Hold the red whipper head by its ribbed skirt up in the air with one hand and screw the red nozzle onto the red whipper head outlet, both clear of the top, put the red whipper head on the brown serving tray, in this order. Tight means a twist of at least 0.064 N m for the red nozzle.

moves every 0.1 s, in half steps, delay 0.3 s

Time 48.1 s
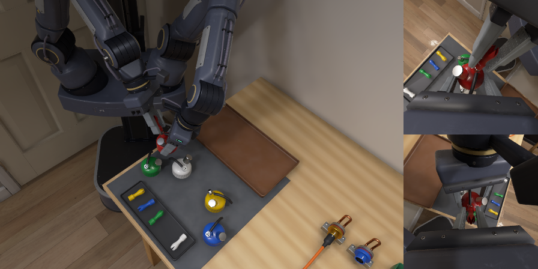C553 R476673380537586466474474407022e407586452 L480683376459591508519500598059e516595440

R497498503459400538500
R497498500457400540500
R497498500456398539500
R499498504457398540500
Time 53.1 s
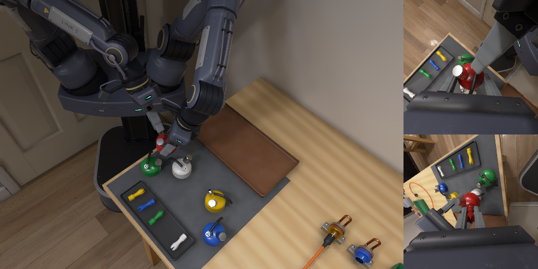C553 R475672380538586466467547582015e387590426 L480683376459591508519500598059e516595440

R496500502543600460500
R496498502543600460500e522492530
R497500500543600460500
R499500502543600460500
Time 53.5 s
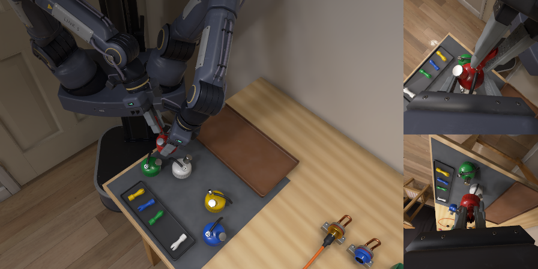C553 R475672380537586466544516588015e390588432 L480683376459591508519500598058e516595440

R497500503543600460500
R497500503544602461500
R497500503544602461500
R499500502541602462500
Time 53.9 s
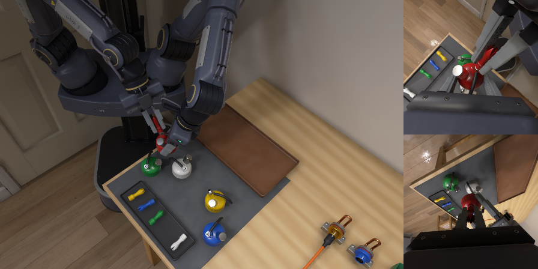C553 R475672380538586467590474535015e394586437 L480683376459591508519500598058e516595440

R499500502543604460500
R497500503545602460500
R497500503544600461500
R497500500544602461500
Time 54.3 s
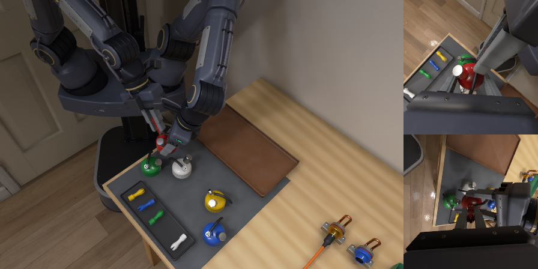C553 R475673380538586466575450456015e399586443 L480683376458591508519500598058e516595440

R499500502543602460500
R499500502543602460500
R497498503540594463507
R499498502525558477500
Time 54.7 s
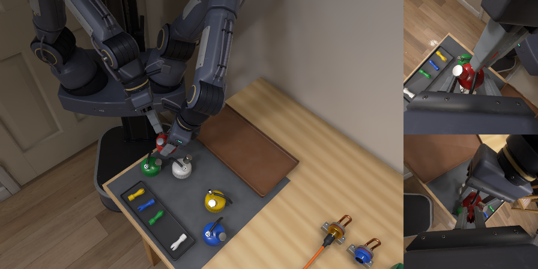C553 R475673380538586467507461408015e404586449 L480683376458591508519500598058e516595440

R499498502511524491500
R497500500
hold
hold
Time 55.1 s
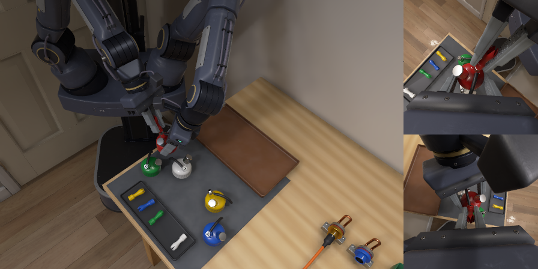C553 R475673380538586467444492417015e409587455 L480683376459591508519500598058e516595440

hold
hold
R499498502481458516500
R499498502463418531500
R499498502456400539500
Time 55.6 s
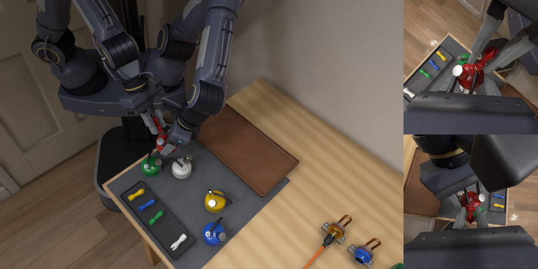C553 R475673380538586467443493418022e410587455 L480683376459591508519500598058e516595440

R497498503456400539500
R499496502456400539500
R497498503456402539500
R499498502455400540500
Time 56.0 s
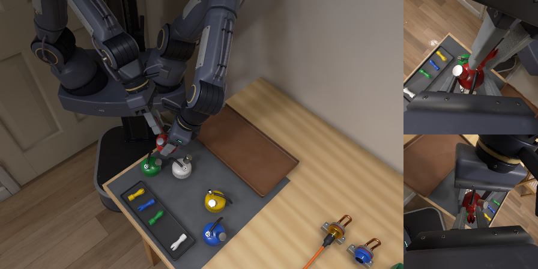C553 R475673380538586466500464407022e405586451 L480683376459591508519500598058e516595440

R499498502456400539500
R499498502455398540500
R497498503455400540500
R497498503455398540500
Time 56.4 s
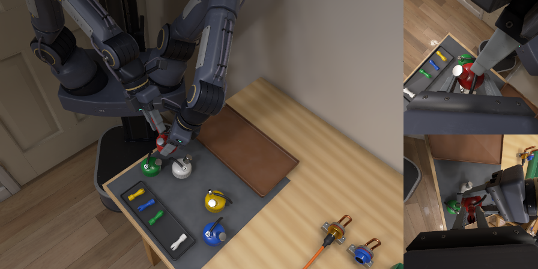C553 R475673380538586466569449449022e400585445 L480683376459591508519500598058e516595440

R499498502456400541500
R499498502456402541500
R499498502455402540500
R497498503455400540500
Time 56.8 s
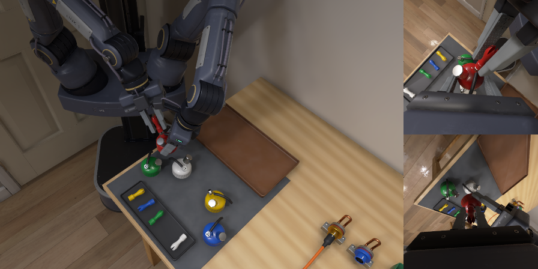C553 R475673380539586466591469527022e395586439 L480683376459591508519500598058e516595440

R497498503457400540500
R499498502456398541500
R497498500456402539500
R499498502455400540500
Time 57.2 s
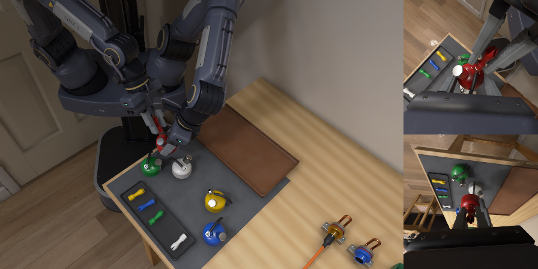C553 R475673380538586466551512586022e391587434 L480683376459591508519500598058e516595440

R497500503455400540500
R499500502455400540500
R499500502456400539500
R499498502456400539500
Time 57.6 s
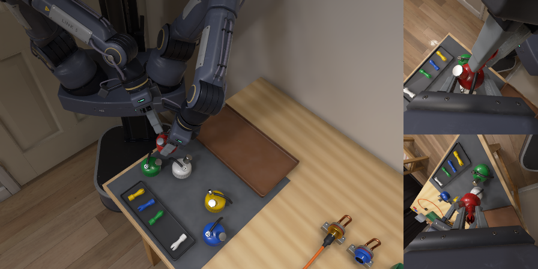C553 R475672380538586466475545585022e387589428 L480683376459591508519500598058e516595440

R499498502455402540500
R497498503453400542500
R499498502455400540500
R499500502455398540500
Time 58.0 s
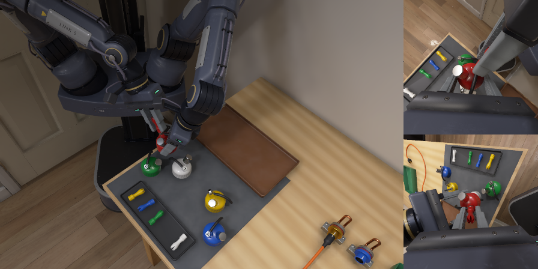C553 R475672380539586466417549527022e384591423 L480683376459591508519500598058e516595440

R499500502455398540500
R497498503455402540500
R497498503459406538495
R499500502475440523500
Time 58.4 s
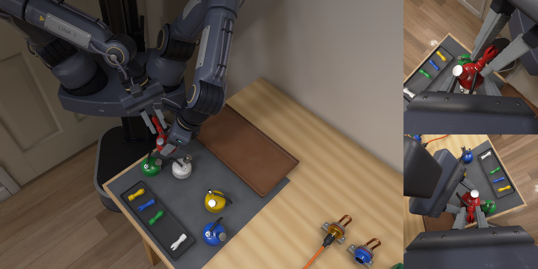C553 R475673380539586466416518449022e381594418 L480683376459591508519500598058e516595440

R500498500491478508500
hold
hold
R497500503500500500495
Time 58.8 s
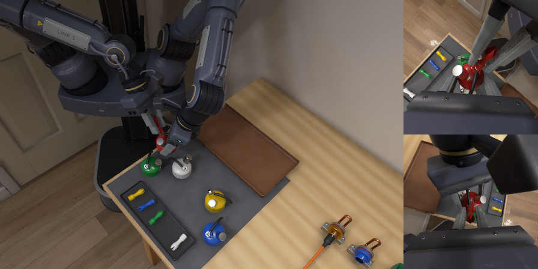C553 R475673380539586466454487412022e379597413 L480683376459591508519500598058e516595440

hold
R497500503500500500495
R499498502
hold
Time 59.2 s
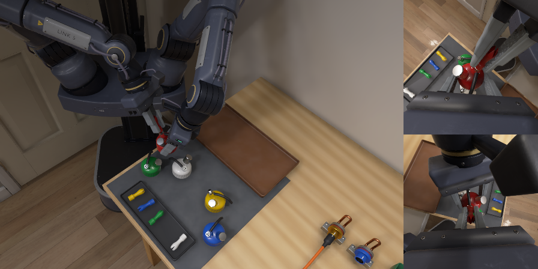C553 R475672380539586466454486412015e380597413 L480683376459591508519500598058e516595440

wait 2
R497500503517542483500
R497500503536582468500
R497498503544598461500
R499498502545600460500
R499500502544602459500
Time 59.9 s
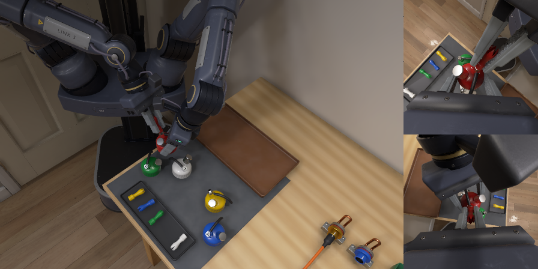C553 R475673380539586466437498422015e380596414 L480683376459591508519500598058e516595440

R499500502545602460500
R497498503545600460500
R499498502545602460500
R499500502545602460500
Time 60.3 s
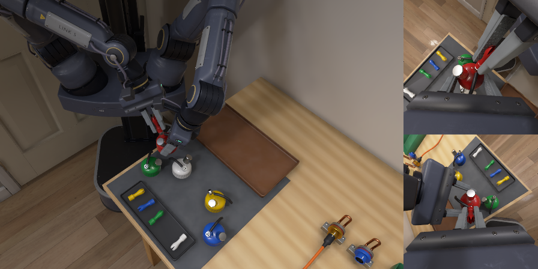C553 R475673380539586466408537488015e382593419 L480683376459591508519500598058e516595440

R499500502544602459500
R497500503544602459500
R497498503545602460500
R499498502545600460500
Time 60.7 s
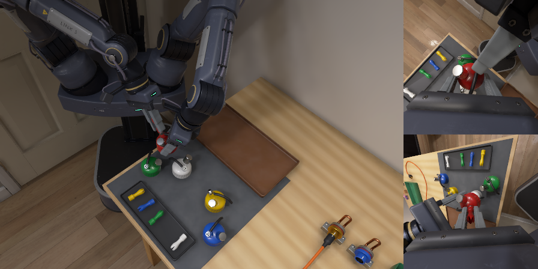C553 R475673380539586466442551563015e385591424 L480683376459591508519500598058e516595440

R499500502545600460500
R499500502544598461500
R497500503544600461500
R499498502544602459500
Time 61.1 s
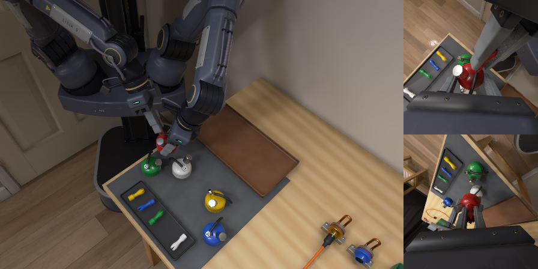C553 R475673380539586466517530594015e388588429 L480683376459591508519500598058e516595440

R499500502544600459500
R499500502545600460500
R497500503545600460500
R497500503545600460500
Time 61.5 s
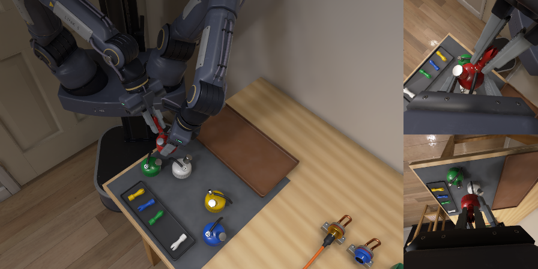C553 R475673380539586466579488560015e392587434 L480683376458591508519500598058e516595440

R499500502544600461500
R499500502545602460500
R499500502545600460500
R496500502545600460500
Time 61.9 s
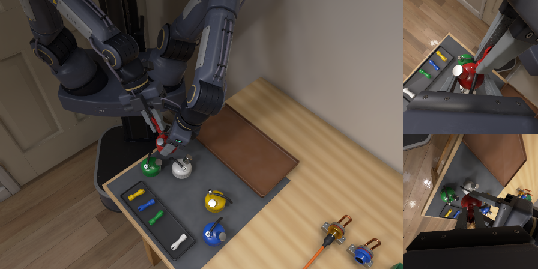C553 R475673380539586466588454484015e396586440 L480683376459591508519500598058e516595440

R497500503545602460500
R497500503545602460500
R499500502545602460500
R499500502544600461500
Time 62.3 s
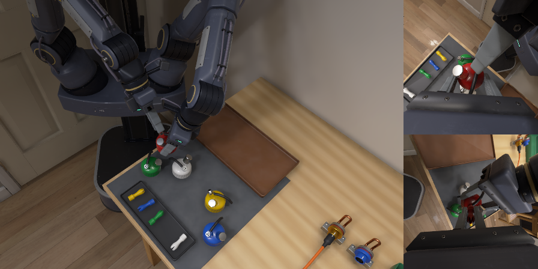C553 R475673380539586467536452420015e400585445 L480683376459591508519500598058e516595440

R499498502540594463500
R499498502527560475500
R499498502509524489500
R497500500
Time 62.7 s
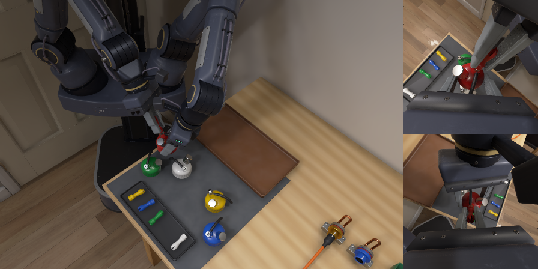C553 R475673380539586466460483410015e406586452 L480683376459591508520500598058e516595440

L497498503499498502500
hold
hold
R497498500500500500513
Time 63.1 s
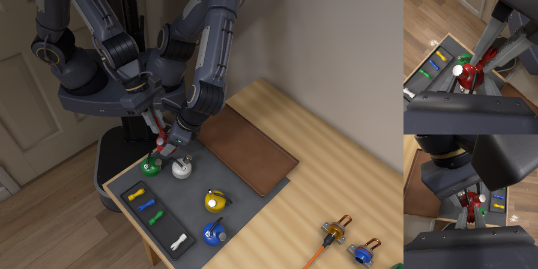C553 R475673380539586466443493418015e409587454 L480683376459591508520500598058e516595440

hold
L499496502
hold
hold
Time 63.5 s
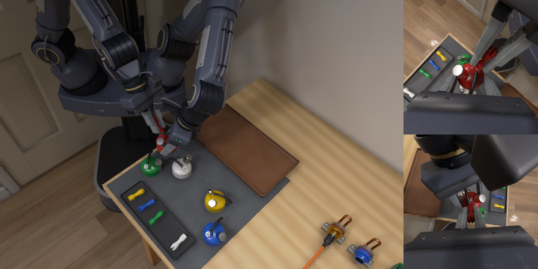C553 R475673380539586466443493418015e409586454 L480683376458591508519500598058e516595440

hold
R497496503
R492486509
R485470514
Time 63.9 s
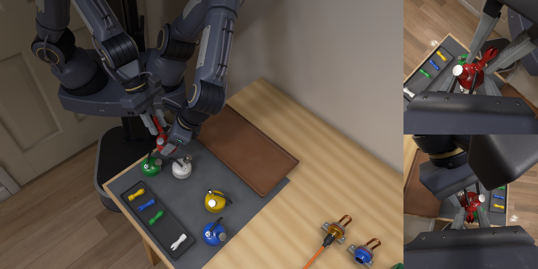C553 R475673380539586466443493418028e409587454 L480683376458590508519500598058e516595441

R478450523 L505500507501490496500
R469434529499496502532 L515502510501478493500
R466422534491480508500 L531504519502458489500
R464424532484466515500 L544506525505440485500
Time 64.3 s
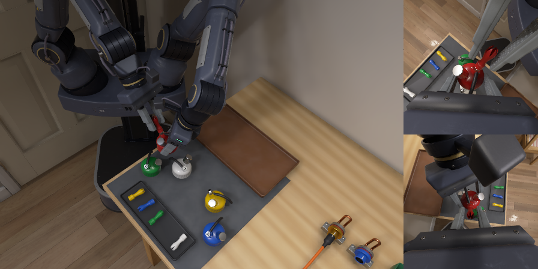C553 R474669381539586466443493418028e406586456 L480683376458591508518500598058e516595441

R469436526483460517500 L555508532503424484500
R479456519485466514500 L559508533502420486500
R488476511491480508500 L563508534499416489500
R495492506497492503500 L565508535495412493500
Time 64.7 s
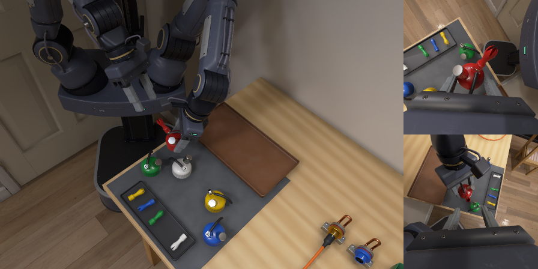C553 R467653388539586466458483411058e393583462 L488685380466594496483497598058e515592448

L562506535493414496500
L562506535490414499500
R499498502 L562506535486414504500
L562508535483416507500
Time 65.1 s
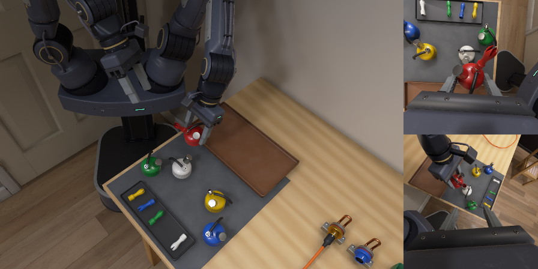C553 R465649389539586466471477407060e387582463 L502687387480595477429502570058e513588464

L561514534485424508500
L558524534486434507500
L555538534492444503500
L552548535496454502500
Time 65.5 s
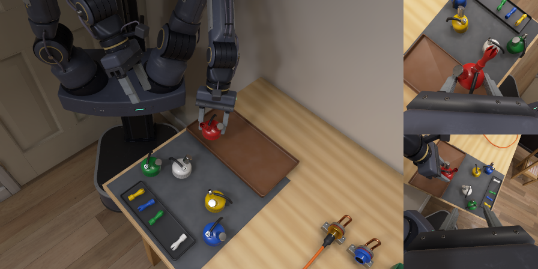C553 R465649389539586467471477407060e387582462 L515689394497592461401503515058e511587478

L548552531497464500500
L543550530498468499500
L530538523500476500500
L517522514500486500500
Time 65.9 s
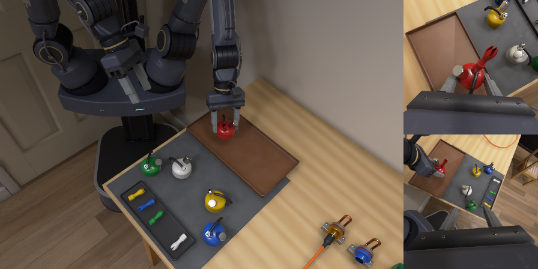C553 R465649389539586466471477407060e387582462 L527698401510590457403500477058e510587478

L508508507500494500500
hold
hold
hold
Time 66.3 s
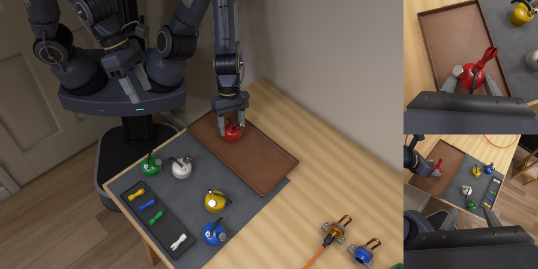C553 R465649389539586466471477407060e387582462 L532706405517589458407500463058e513588472

hold
hold
hold
L496498502
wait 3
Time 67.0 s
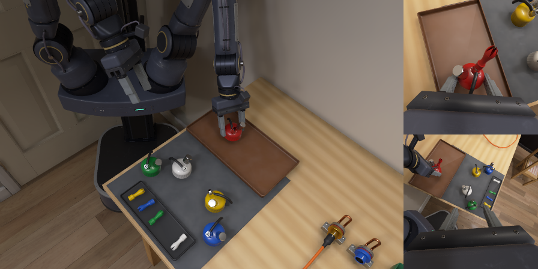C553 R465649389539586466471477407060e387582462 L533706405517589458407500463058e513588471

L500506500
L500514500
L500520503498498499500
Re502500501 L497520503e511504472
